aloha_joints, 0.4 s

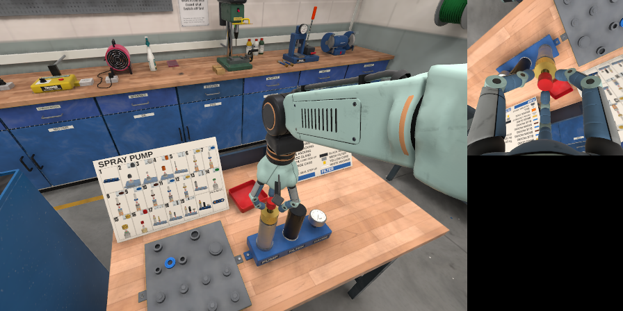R joints -18 5 100 -4 65 -33, 410 124 243, 1 0 -100, 61 79 0, 40, tips 0 -29 146, 24 13 146, -24 14 146. Torso joints 200. Base. Camera 62 213 669, 78 2 -62, 3 -100 0
[-0.308, 0.084, 1.749, -0.069, 1.126, -0.578, 0.28, 0.000, -0.029, 0.146, 0.024, 0.013, 0.146, -0.024, 0.014, 0.146, 0.200, 0.000, 0.000, 0.000]

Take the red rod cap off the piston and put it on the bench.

[-0.309, 0.084, 1.748, -0.069, 1.126, -0.578, 0.25, 0.000, -0.020, 0.146, 0.024, 0.014, 0.147, -0.024, 0.014, 0.147, 0.200, 0.000, 0.000, 0.000]
